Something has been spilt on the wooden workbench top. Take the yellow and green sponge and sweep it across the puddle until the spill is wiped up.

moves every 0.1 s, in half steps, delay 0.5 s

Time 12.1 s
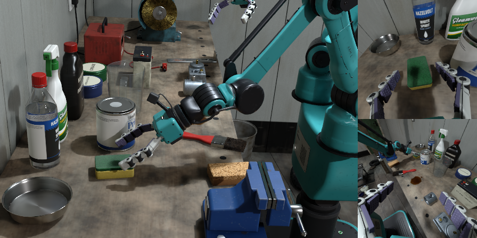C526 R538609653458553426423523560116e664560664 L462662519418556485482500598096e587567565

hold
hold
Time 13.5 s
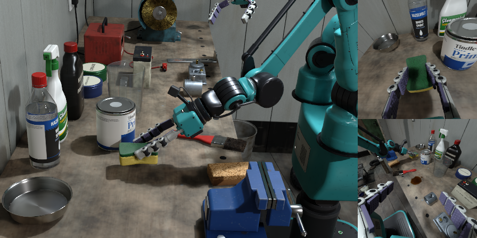C526 R538609653458553426423523560116e664560664 L478656524418556490488500599047e599560569

L583500622500528497500
L574506628500526497500
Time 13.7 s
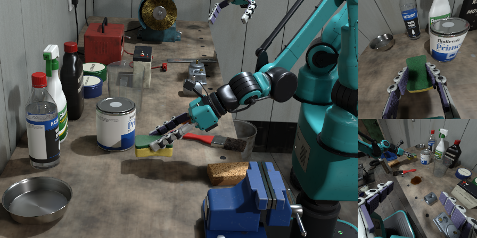C526 R538609653458553426423523560116e664560664 L488654531418556495495500600047e607557573

L565510630501526499500
L553516628501522499500
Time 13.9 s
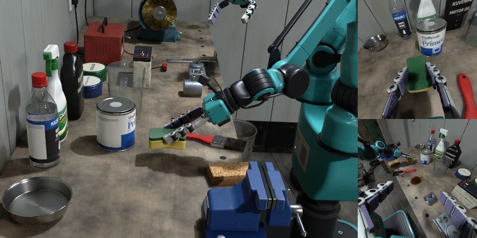C526 R538609653458553426423523560116e664560664 L496653540417556501502501600047e615555577

L536518622500518500500
L514522601
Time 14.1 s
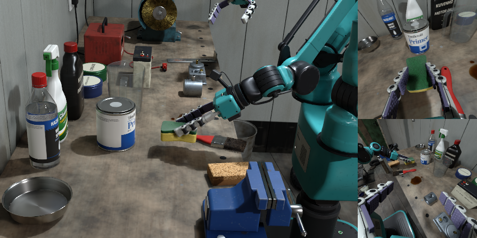C526 R538609653458553426423523560116e663560664 L505653552418557509512500599047e625553583

L498522578
L494516546
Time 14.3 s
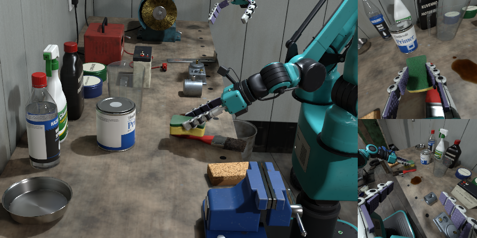C526 R538609653458553426423523560116e663560664 L510654560419557513517501599047e628553585

hold
hold
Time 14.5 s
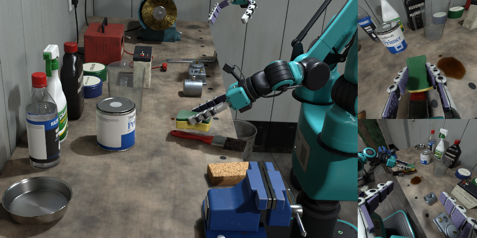C526 R538609653458553426423523560116e663560664 L514655571420558518523500597047e632552587

hold
hold
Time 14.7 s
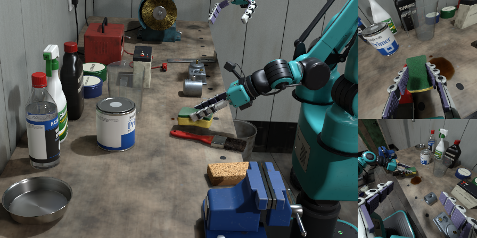C526 R538609653458553426423523560116e663560664 L515657579421558520525501597047e633552587

hold
hold
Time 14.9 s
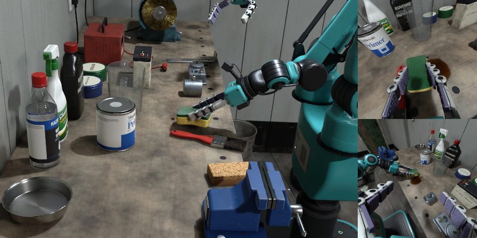C526 R538609653458553426423523560116e663560664 L514659583421558521526501597047e631552587

L503518506
L505536512
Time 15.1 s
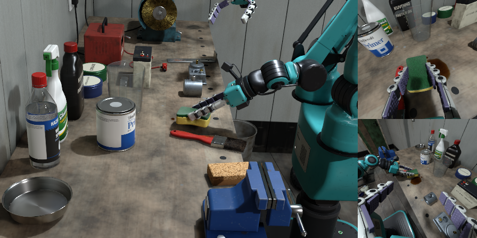C526 R538609653458553426423523560116e663560664 L514659584421558521526501597047e630552587

L504542513
L505534514
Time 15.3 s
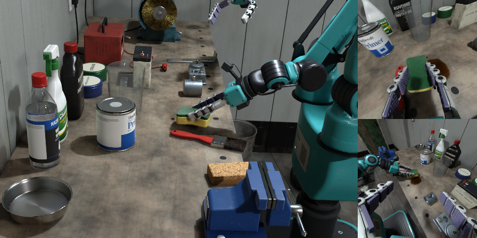C526 R538609653458553426423523560116e663560664 L514659584421558521526500597047e630552587

L510518529
L516508550
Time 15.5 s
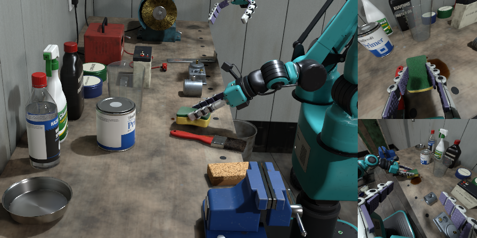C526 R538609653458553426423523560116e663560664 L514659584421558521526500597047e630552586

L521504570
L523502582
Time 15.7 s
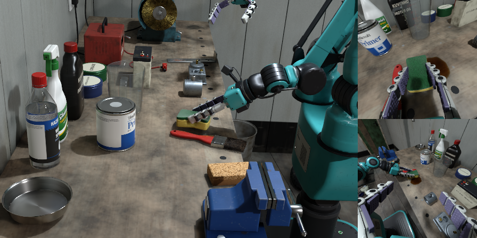C526 R538609653458553426423523560116e664560664 L514663585421557521526501597047e626553585

L523500585501502499500
L516500583
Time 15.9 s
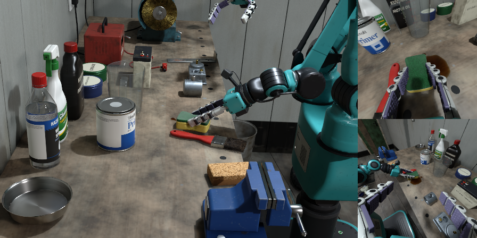C526 R538609653458553426423523560116e663560664 L514665586420557521526501597047e620553584

L493500569
L467500555
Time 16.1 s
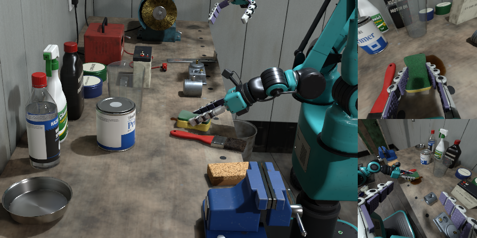C526 R538609653458553426423523560116e663560664 L515666589420557521526501597047e620553585

L443500536
L434500517
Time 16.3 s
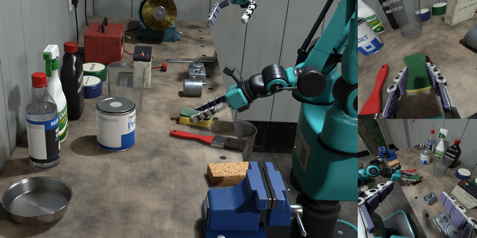C526 R538609653458553426423523560116e663560664 L517666596421557520526501597047e621553586

L441500486
L454500458
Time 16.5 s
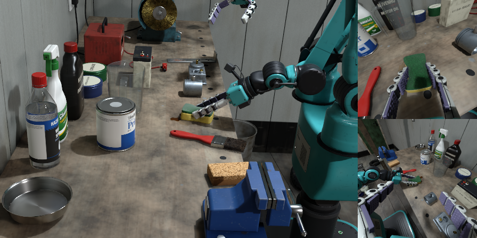C526 R538609653458553426423523560116e663560664 L518666602421557520526501597047e622553587

L466500433
L471500421
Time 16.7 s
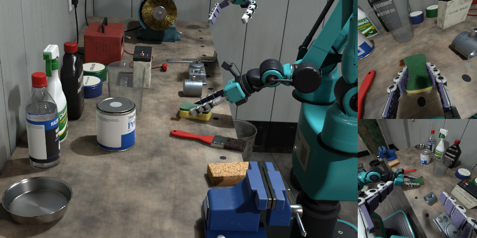C526 R538609653458553426423523560116e663560664 L514666607421557521526501597047e619553588

L475500417
L479496418
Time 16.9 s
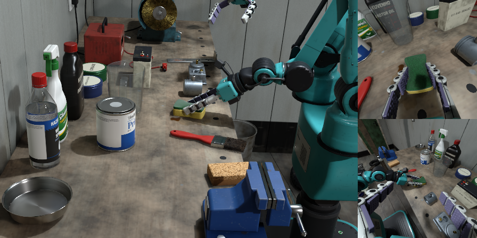C526 R538609653458553426423523560116e663560664 L509666607421557521526500596047e615554588

L495482429
L508466438
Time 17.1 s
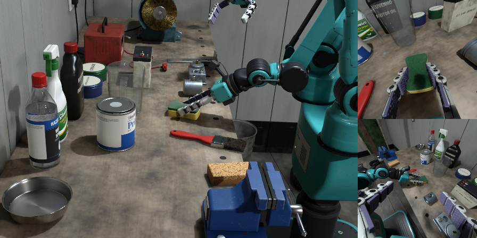C526 R538609654458553426423523560116e663560664 L506666604421558522527500596047e614554588

L516454434
L512450424
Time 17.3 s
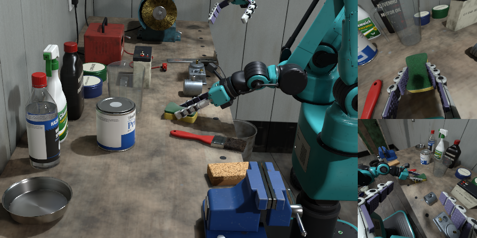C526 R538609654458553426423523560116e663560664 L504666598421557522527500596047e612554586

L502454414
L494464411
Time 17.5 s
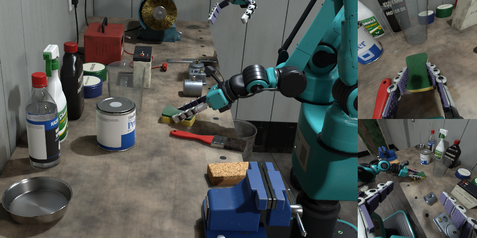C526 R538609653458553426423523560116e663560664 L502666592421557522527499596047e611555585

L488472419
L487480436
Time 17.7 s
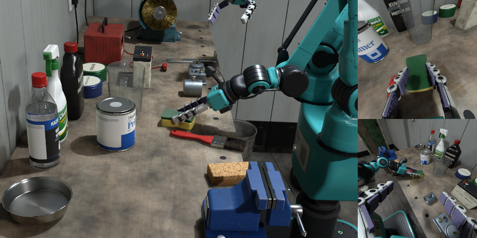C526 R538609653458553426423523560116e663560664 L503663586421558522527500596047e614554584

L490488460
hold
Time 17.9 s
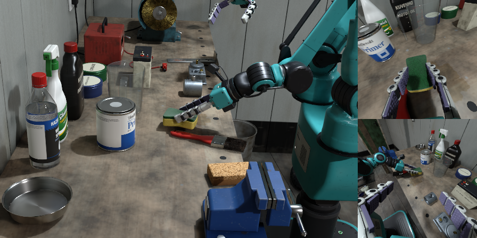C526 R538609653458553426423523560116e663560664 L504658578421558522527500596047e621553584

hold
hold
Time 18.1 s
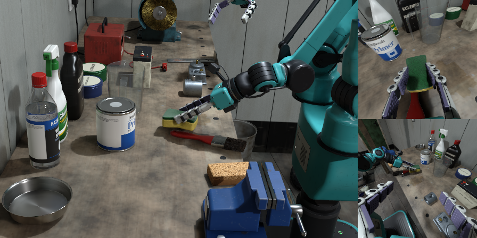C526 R538609653458553426423523560116e663560664 L503657572421558522527500596047e622553583

L503496500
hold
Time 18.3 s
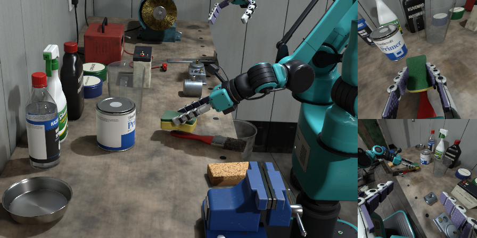C526 R538609653458553426423523560116e663560664 L502655567421558522527500596047e621553583

L496494484500496500500
L485490454500490500500
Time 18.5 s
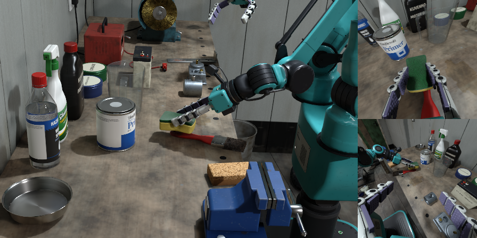C526 R538609653458553426423523560116e663560664 L501655566421558522527500596047e620553582

L469488422500484500500
L452488395500476503500
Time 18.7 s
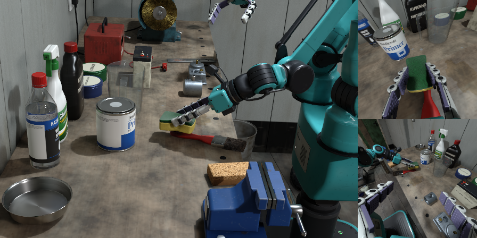C526 R538609653458553426423523560116e664560664 L501655565421558522527500596047e620553582

L440490381500470503500
L430494377500464503500
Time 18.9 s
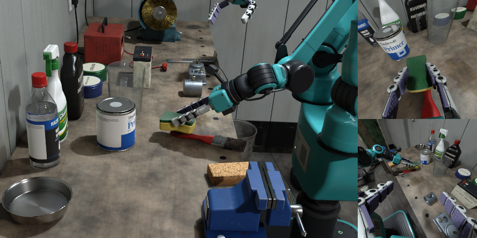C526 R538609653458553426423523560116e664560664 L501655565421558521526500597047e620553582

L423500381500462503500
L414506386500462503500
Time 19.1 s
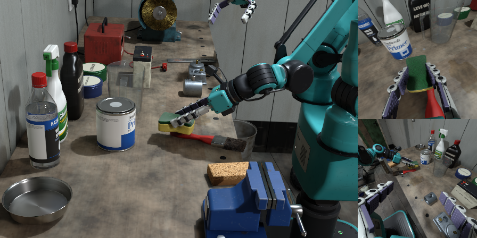C526 R538609653458553426423523560116e664560664 L500654561421558519524500597047e620553582

L408514394499464501500
L401522404499468501500
